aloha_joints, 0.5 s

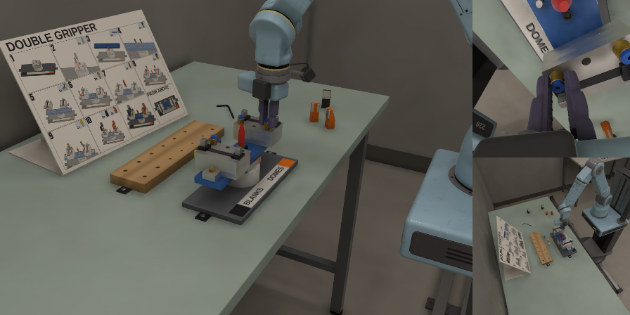R joints -15 29 -5 118 -5 38 -78, 493 86 129, 1 0 -100, 96 -26 0, 13. Torso joints 576. Base. Camera 97 1002 549, 41 -79 -45, -88 -47 2
[-0.265, 0.513, -0.087, 2.056, -0.090, 0.662, -1.353, 0.17, 0.576, 0.000, 0.000, 0.000]

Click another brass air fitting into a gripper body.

[-0.262, 0.523, -0.084, 2.058, -0.086, 0.649, -1.350, 0.00, 0.575, 0.000, 0.000, 0.000]
